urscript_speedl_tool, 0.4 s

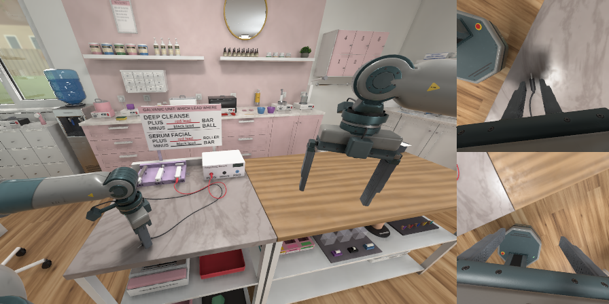R 264 270 296, 0 100 0, 93 0 -37, 128. L -296 532 336, 0 100 0, -74 0 68, 32. Base. Camera 548, 0 46 89, 100 0 0

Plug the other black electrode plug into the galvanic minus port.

speedl(in_tool([0.000, 0.000, 0.000, 0.00, 0.00, 0.00]), a=5) # right
rq_move(0) # right
speedl(in_tool([-0.001, -0.001, 0.006, 0.00, 0.00, 0.00]), a=5) # left
rq_move(192) # left
set_base([0.000, 0.000, 0.000])
